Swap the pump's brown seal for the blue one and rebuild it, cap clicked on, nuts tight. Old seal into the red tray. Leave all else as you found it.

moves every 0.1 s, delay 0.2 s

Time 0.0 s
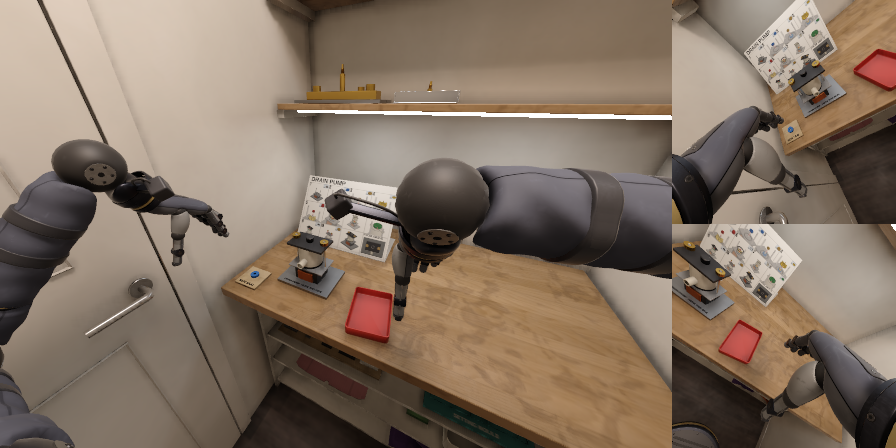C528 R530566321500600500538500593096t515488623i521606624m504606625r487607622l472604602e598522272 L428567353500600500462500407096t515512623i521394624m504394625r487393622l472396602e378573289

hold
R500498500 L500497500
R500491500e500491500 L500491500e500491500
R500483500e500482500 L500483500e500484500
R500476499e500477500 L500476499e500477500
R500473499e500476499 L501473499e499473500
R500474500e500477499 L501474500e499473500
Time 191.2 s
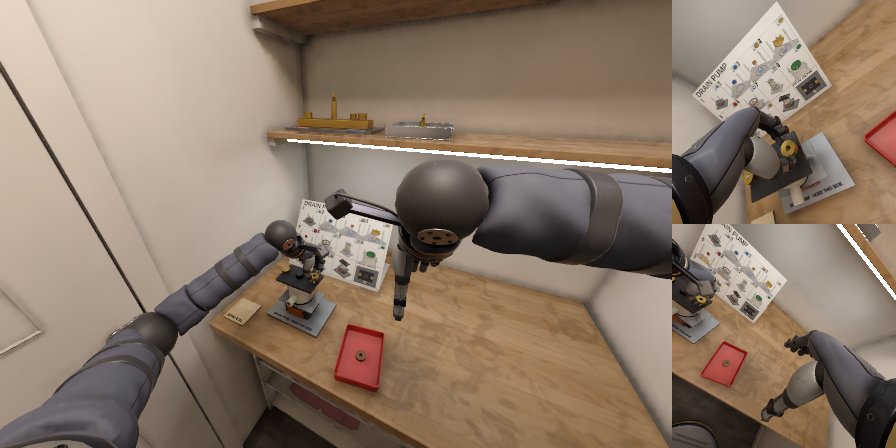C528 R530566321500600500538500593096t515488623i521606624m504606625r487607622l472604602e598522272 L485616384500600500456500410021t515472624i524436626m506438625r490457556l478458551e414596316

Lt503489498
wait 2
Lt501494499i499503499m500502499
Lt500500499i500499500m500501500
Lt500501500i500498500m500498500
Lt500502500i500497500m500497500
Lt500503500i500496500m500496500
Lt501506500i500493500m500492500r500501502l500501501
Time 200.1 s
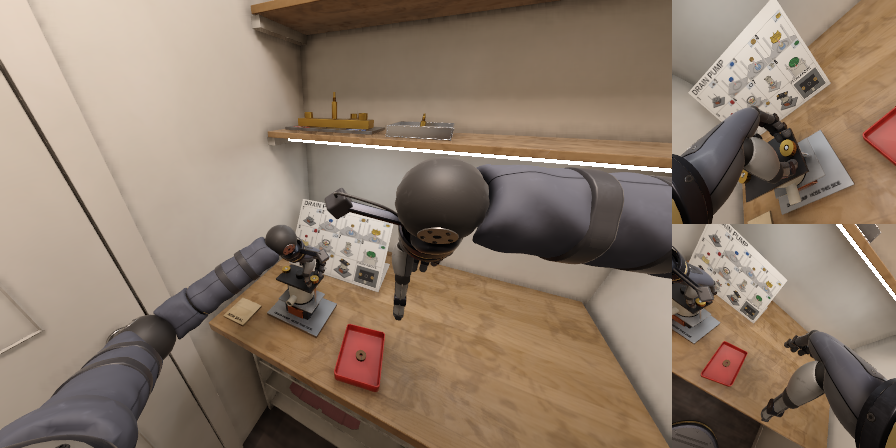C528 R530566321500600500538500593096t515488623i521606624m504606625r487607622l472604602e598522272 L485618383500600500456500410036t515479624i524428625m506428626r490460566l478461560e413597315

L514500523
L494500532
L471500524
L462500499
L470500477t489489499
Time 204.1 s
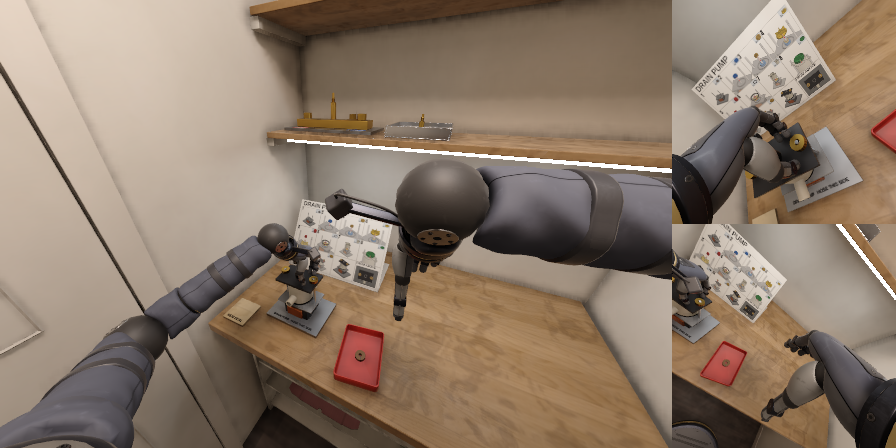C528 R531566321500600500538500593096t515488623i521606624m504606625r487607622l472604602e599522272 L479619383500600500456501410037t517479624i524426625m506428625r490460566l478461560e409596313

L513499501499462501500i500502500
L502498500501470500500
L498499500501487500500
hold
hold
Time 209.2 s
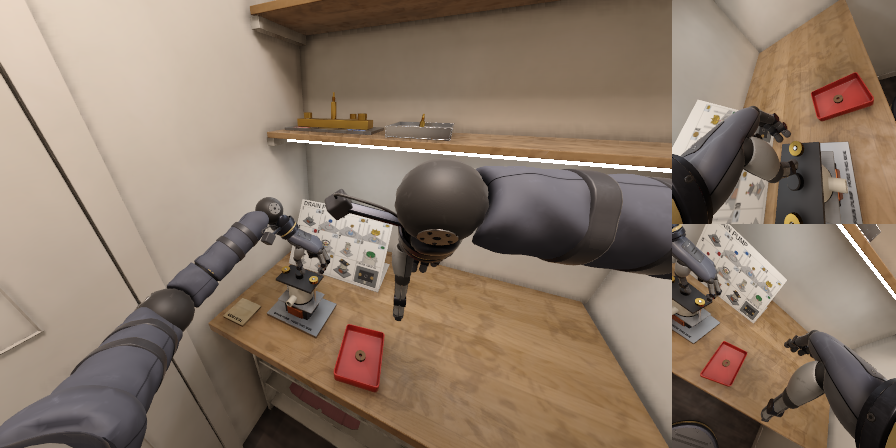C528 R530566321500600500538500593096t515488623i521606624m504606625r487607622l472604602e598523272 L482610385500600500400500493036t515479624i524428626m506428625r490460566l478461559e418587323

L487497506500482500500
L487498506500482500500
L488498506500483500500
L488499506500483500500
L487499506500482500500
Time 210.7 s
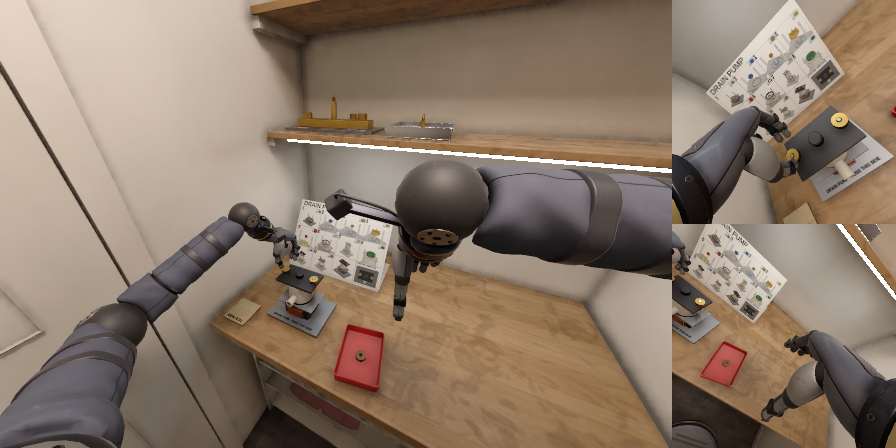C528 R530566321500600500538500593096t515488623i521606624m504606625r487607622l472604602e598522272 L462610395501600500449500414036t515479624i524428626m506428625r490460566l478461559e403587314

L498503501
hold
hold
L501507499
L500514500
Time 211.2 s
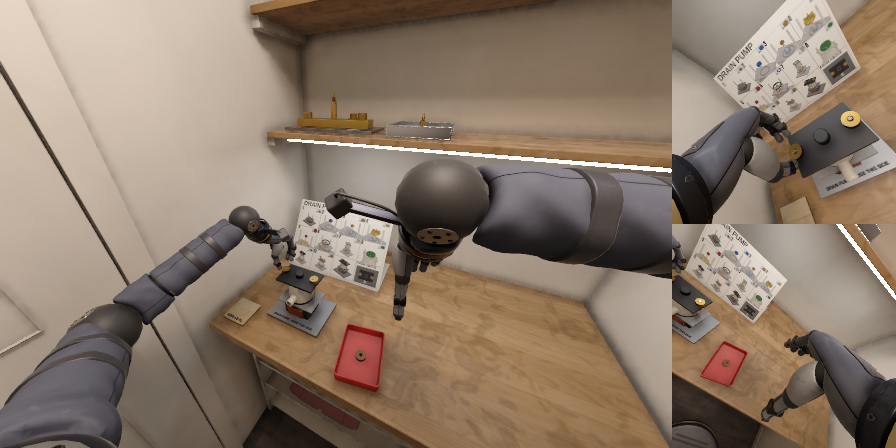C528 R530566321500600500538500593096t515488623i521606624m504606625r487607622l472604602e598522272 L460612396500600500456500410036t515479624i524428626m506428625r490460566l478461559e402586313

L500517500
L501514498
L506507486
L510500479
L515498498
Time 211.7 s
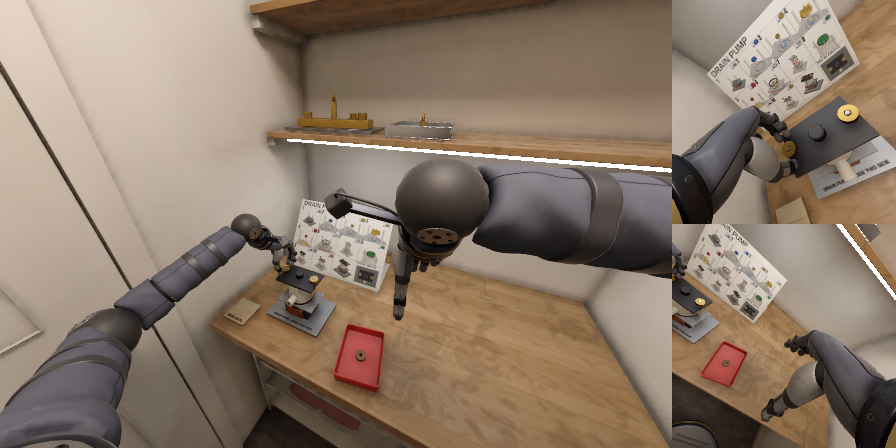C528 R530566321500600500538500593096t515488623i521606624m504606625r487607622l472604602e598522272 L461618395500600500455500410036t515479624i524428626m506428625r490460566l478461559e401589311

L515499523
L495500532m500502500
L471501524
L462500499
L467501477t486494500
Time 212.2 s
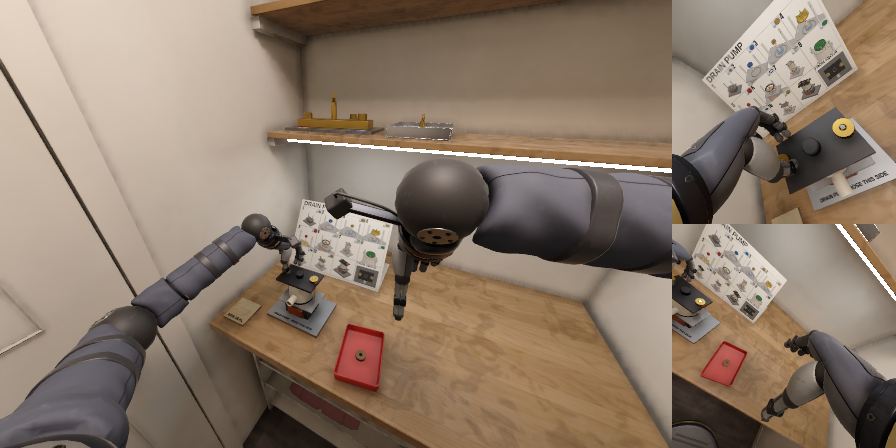C528 R530566321500600500538500593096t515488623i521606624m504606625r487607622l472604602e597522272 L463618399501600499455499411040t524483625i524428626m506428625r490460566l478461559e406589315

L499503469t490494499
L529501477t498498500
L540501499i501510499
L534500519t501501500i501514498
L503498528i500504499
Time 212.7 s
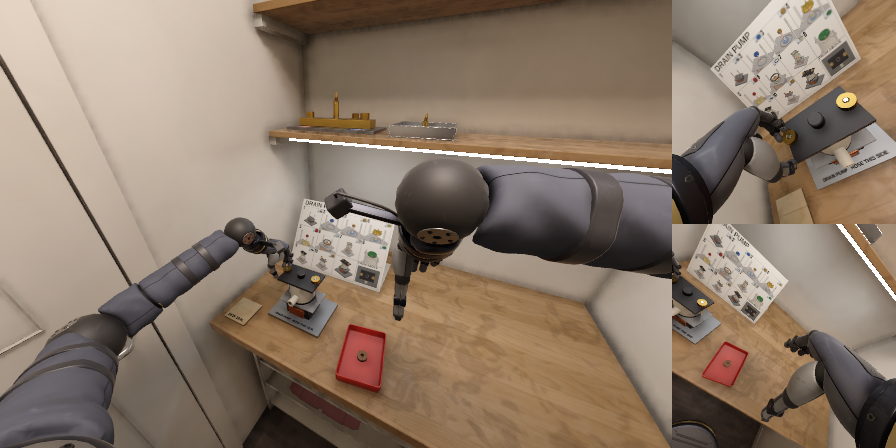C528 R531566321501600500538500593096t515488623i521606624m504606625r487607622l472604602e600522271 L461618391500600501457501410040t514478624i524421626m504424626r490460566l478461559e403589310

L472499522i500499500
L459501499
L465501478t490495500
L498502470t491494499
L530500476t498498500e500501499
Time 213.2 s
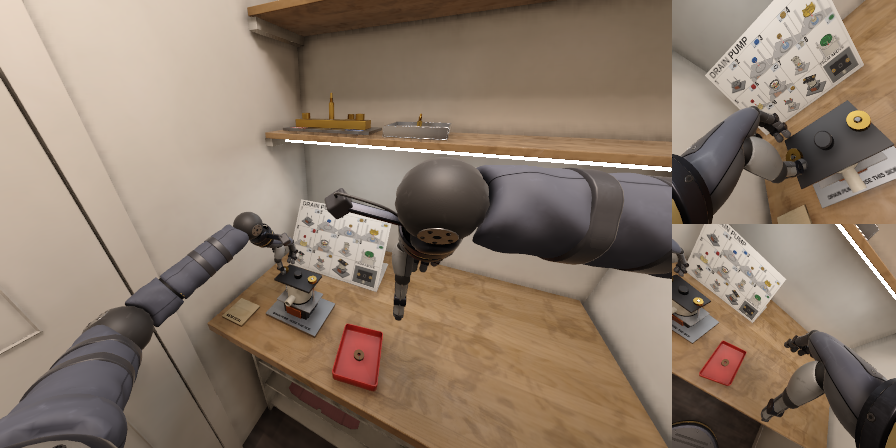C528 R530566321500600500538500593096t515488623i521606624m504606625r487607622l472604602e598522273 L455618398500600500456500410039t518481625i524428625m506428625r490460566l478461559e399588310

L542500498i500509499
L533499520i500513499
L499498529i500503500
L469500523t501500500
L460501499i500498500
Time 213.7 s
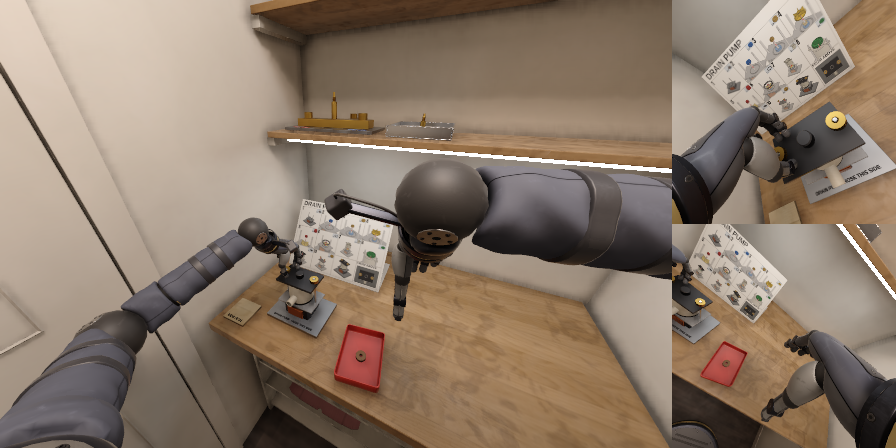C528 R530566321500600500538500593096t515488623i521606624m504606625r487607622l472604602e597522273 L466618397500600500455500411035t514478625i524429625m506427625r490460566l478461559e406590316

L467501480t490495499i500499500
L496501483t493495499
L520500497500497500500t498499500
L524500503499479501500
L513499502500462501500i500503500
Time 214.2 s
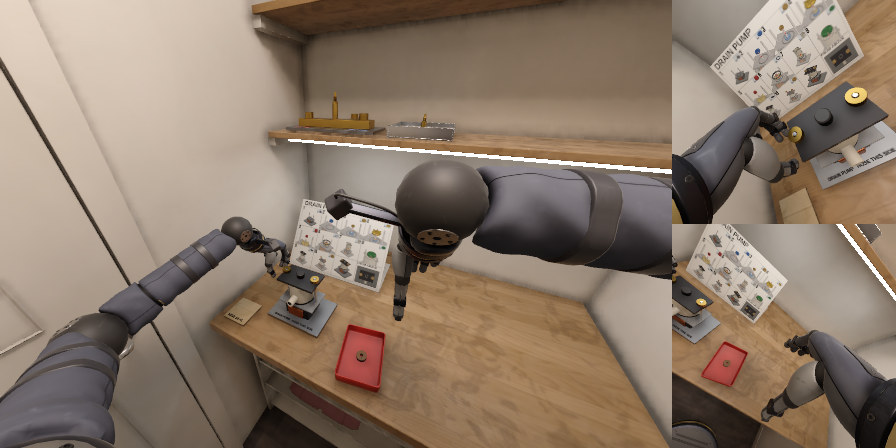C528 R531566321500600500538500593096t515488623i521606624m504606625r487607622l472604602e600522272 L457619395501600500456501410037t515478624i523425626m506428625r490460566l478461559e402589311

L502498500501469500500i500501500
hold
L497500500500497500500
hold
Li500499500
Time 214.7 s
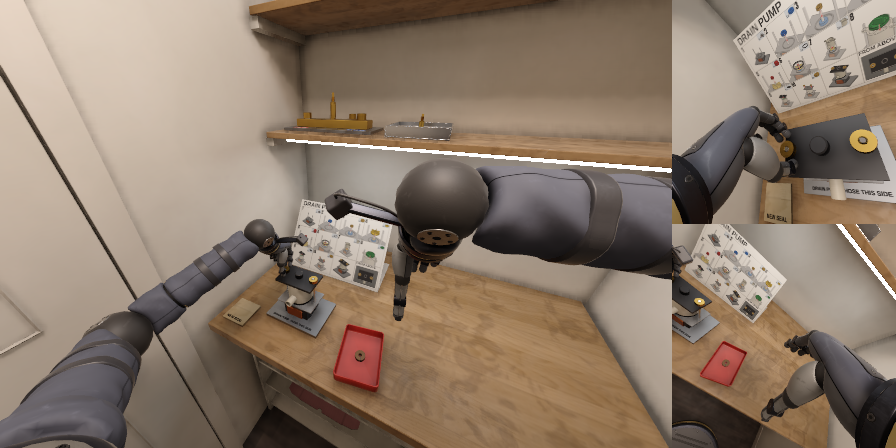C528 R530566321500600500538500593096t515488623i521606624m504606625r487607622l472604602e598522272 L460619396500600500494500400036t515479625i524428625m506428625r490460566l478461559e406591313

hold
hold
Lt500494500i500505500m500505500
hold
Lt500494500i500505500m500505500
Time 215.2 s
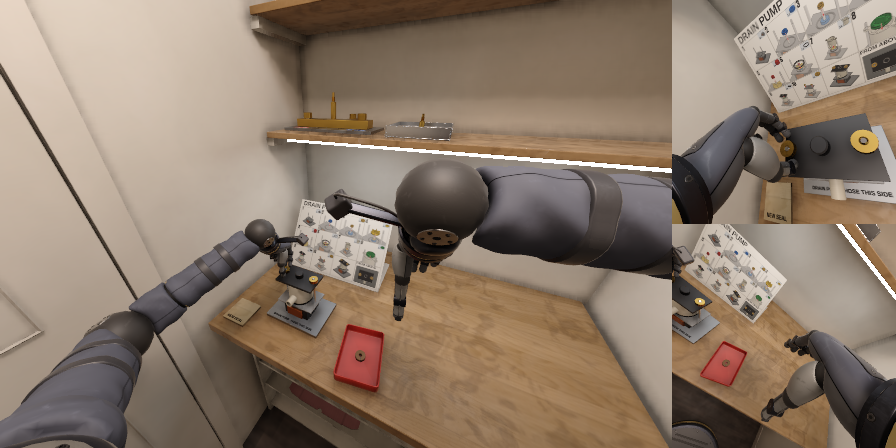C528 R530566321500600500538500593096t515488623i521606624m504606625r487607622l472604602e598522272 L460619396500600500494500400036t515478625i524428625m506428625r490460566l478461559e405591314

Lt500495500i500505500m500505500
Lt500500499i500505500m500505500
Li500505500m500505500
Lt501494499i500502499m500502499
Lt501485497i499504498m500504498r500499498l500500498
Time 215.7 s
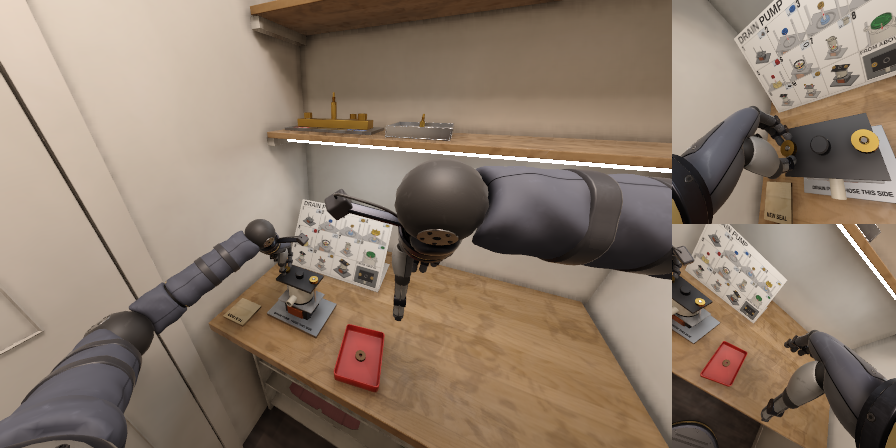C528 R530566321500600500538500593096t515488623i521606624m504606625r487607622l472604602e598522272 L460619396500600500494500400023t515473625i524435626m506436626r490460566l478461559e405591314

Lt502478494i499507497m500507496r500500497l501500497
Lt502478493i498509497m500508496r500500497
L501500501500501500500i498510497m499509496r500500497l501499498
L501499501500503500500r500500497l501500498
L500499500500513500500r500500497l500500498
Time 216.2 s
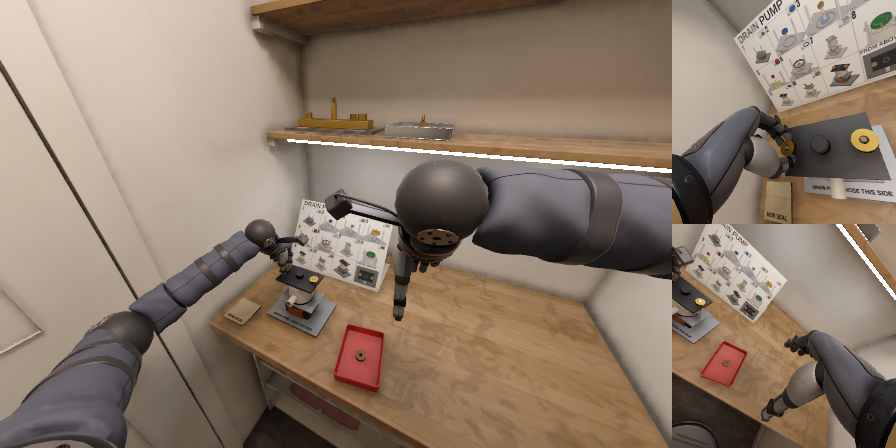C528 R530566321500600500538500593096t515488623i521606624m504606625r487607622l472604602e598522272 L460619395500600500494500400020t515471624i524435625m506436625r490460563l479461557e406591314

L500500500500532500500r500500497l500500498
L500500500500546500500
L501500500500549500500t499480494r500499497l500499498e496490502
L501500500500549500500
L502500499500549499500t496481494i499512497m501507498l500499498
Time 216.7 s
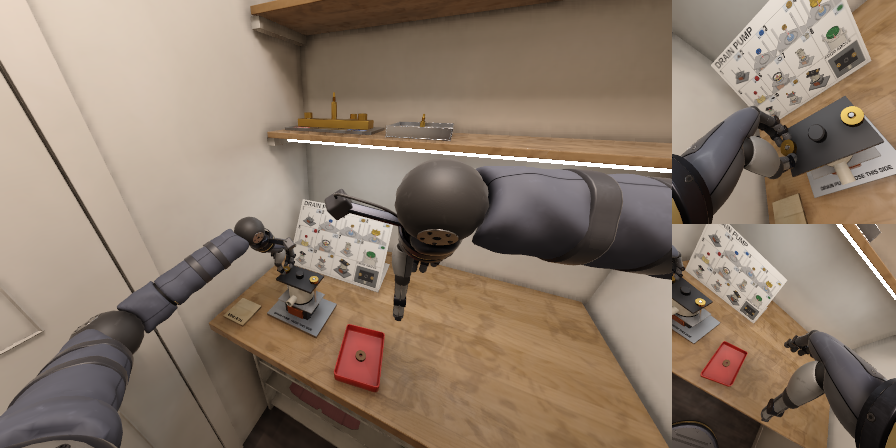C528 R530566321500600500538500593096t515488623i521606624m504606625r487607622l472604602e598523272 L460619396500600500447500415020t518470624i523434625m505437625r490460559l479460554e403588313

L503500498500551499500
L503500498500552500500i499514496m501505498r500499499l500499499
L502499498500548500500
L502499497500531500500t495481493i499512496r499498499
hold
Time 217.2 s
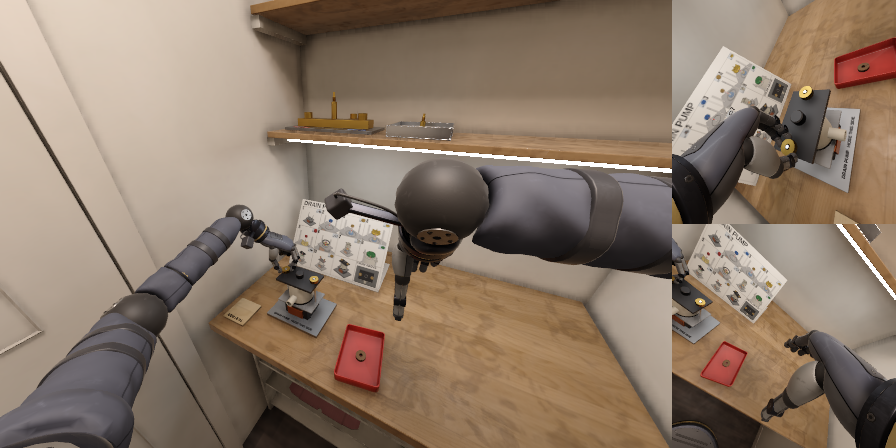C528 R530566321500600500538500593096t515488623i521606624m504606625r487607622l472604602e598522272 L460619396500600501401500488019t518470624i524434626m506438625r490458556l478458551e417584324

hold
Lt498481494i498511497m500502499
Lt499491498i499506499m500502499
L501499496499501501500t501501500i501500500m500501500
Lt501502500i501499500m500499500
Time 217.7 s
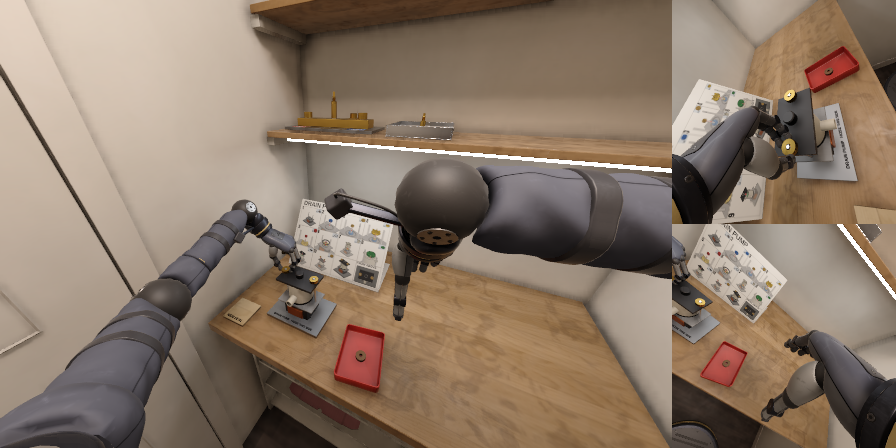C528 R530566321500600500538500593096t515488623i521606624m504606625r487607622l472604602e598522272 L460619396501600501400501505019t514470624i524434625m505439624r490457556l478458551e420582325

Lt501503500i500497500m500497500
Lt500503500i500496500m500497500
Lt500507500i500491500m501489500r500502502l500501502
Lt500515500i500485500m501479500r500501504
Lt500514500m501481500r501503505l501502505
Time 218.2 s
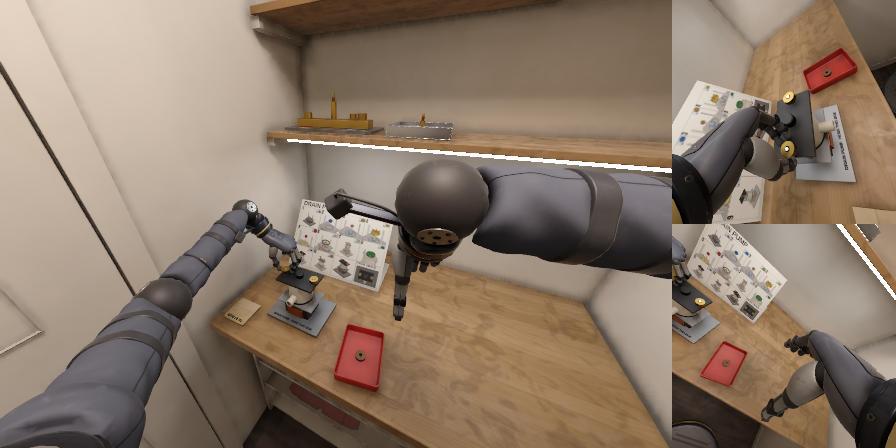C528 R530566321500600500538500593096t515488623i521606624m504606625r487607622l472604602e598522272 L461618396500600500400500506028t515476624i524430626m505435625r490457556l478458551e420582326

Lm500490500r500501506l501501503
Li500495500
Li500495500r500499503l501501503
Li500494500r500500502
Li500494499r500500502
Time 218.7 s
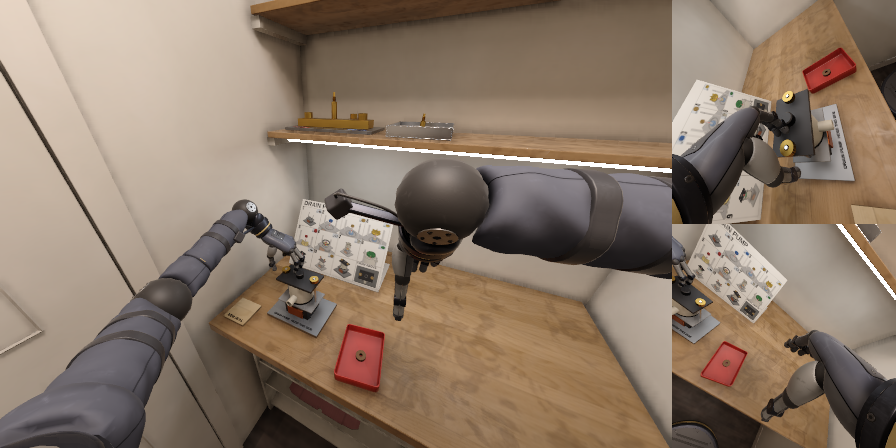C528 R530566321500600500538500593096t515488623i521606624m504606625r487607622l472604602e598522272 L460619396500600500400500506058t515490624i524419626m506415625r490460563l478460556e420582326

Li500493499l500500502
Lr500500501
Li501493500
L502493499i501493500
L502482499
L499476497500496500500
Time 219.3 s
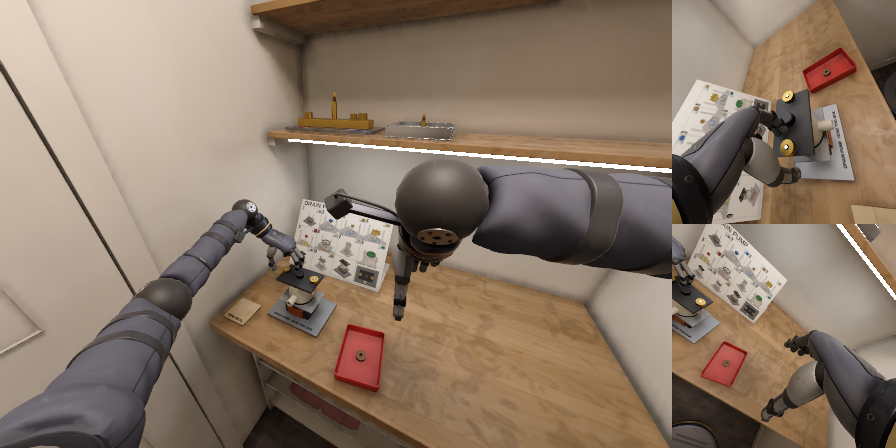C528 R530566321500600500538500593096t515488623i521606624m504606625r487607622l472604602e598522272 L460618396500600500400500506060t515491624i523417625m506415625r490460566l479461560e420582326

L494478493500489500500i501499500
L489483489500484500500i500504500
L487486489500482500500
L488489489500482500500i500503500e470498482
L490490489500482500500
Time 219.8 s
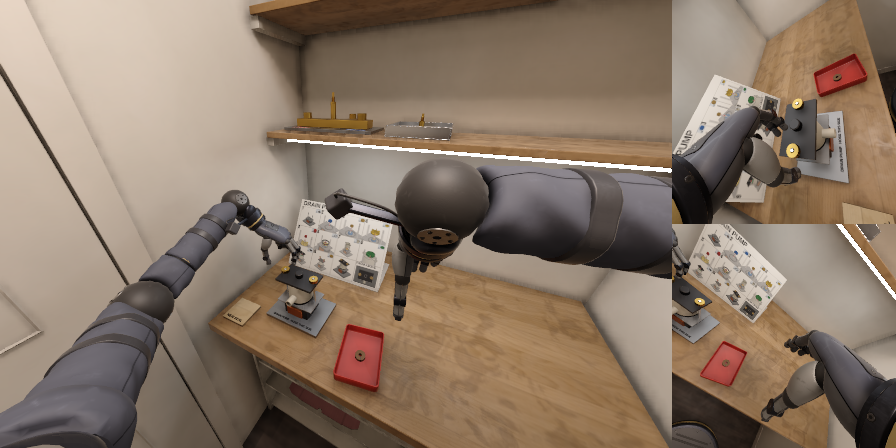C528 R530566321500600500538500593096t515488623i521606624m504606625r487607622l472604602e598522272 L457608392500600500401500486061t515491624i524414625m506415625r490460566l479461560e410582321

L490491489500483500500
L490491489500483500500
L489492489500482499500
L489492489500482499500
L489492489500483500500
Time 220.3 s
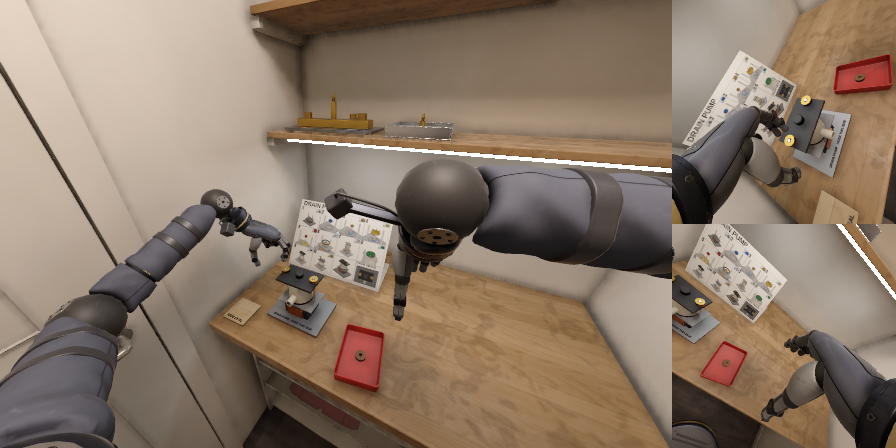C528 R530566321500600500538500593096t515488623i521606624m504606625r487607622l472604602e598522272 L451603386500600500411500455061t515491624i524415625m506415625r490460566l479461560e396579311

L490493489500483500500
L490493489500482500500
L490494489499482500500
L489495489499482500500
L489496489500483500500
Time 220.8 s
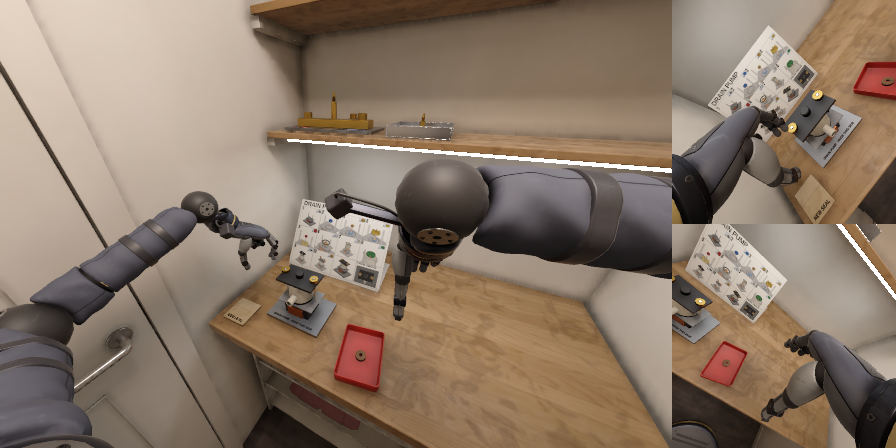C528 R530566321500600500538500593096t515488623i521606624m504606625r487607622l472604602e598522272 L445599381500600500430500428061t515491624i524415625m506415625r490460566l479461560e386573301

L491496490500484500500
L492498491500486500500
L494500493500489500500
L496503495500493500500
L497503498500496500500
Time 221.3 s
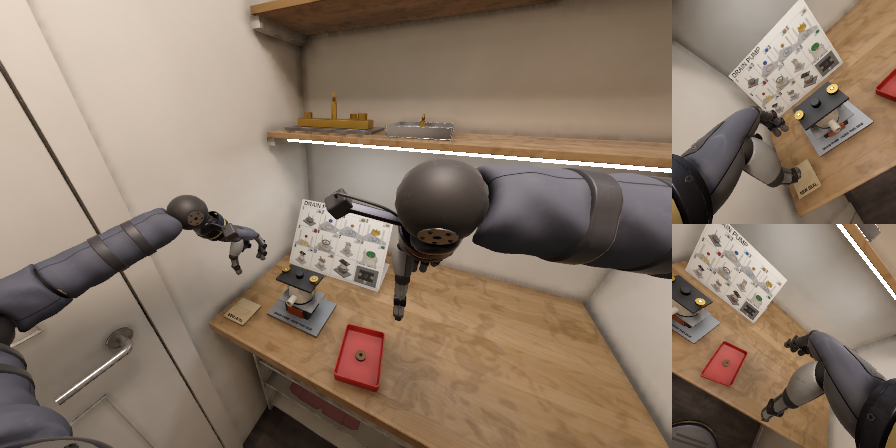C528 R530566321500600500538500593096t515488623i521606624m504606625r487607622l472604602e598522272 L441598376500600500452500412061t515491624i524415625m506415625r490460566l479461560e379564293

hold
hold
hold
hold
hold
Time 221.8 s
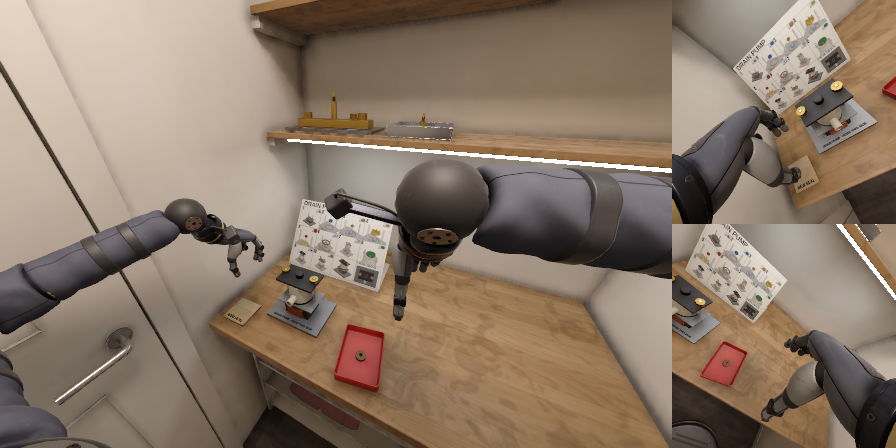C528 R530566321500600500538500593096t515488623i521606624m504606625r487607622l472604602e598522272 L440599375500600500455500410061t515491624i524415625m506415625r490460566l479461560e379563292

hold
hold
hold
hold
hold
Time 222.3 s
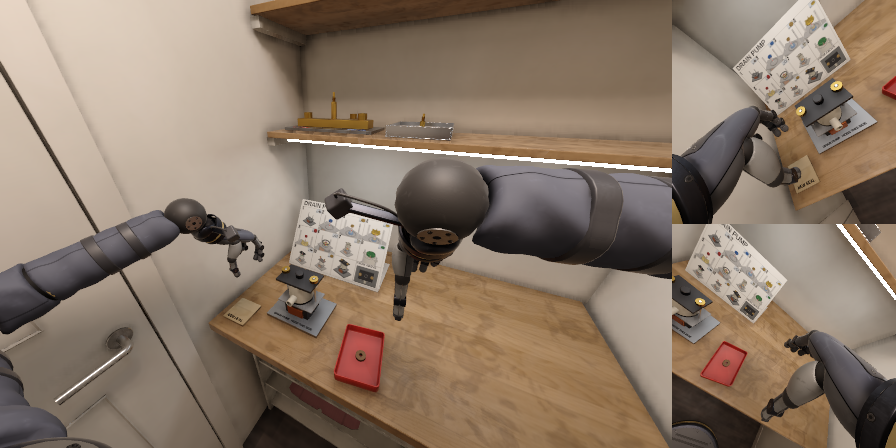C528 R530566321500600500538500593096t515488623i521606624m504606625r487607622l472604602e598522272 L440599375500600500455500411061t515491624i524415625m506415625r490460566l479461560e379563292

done
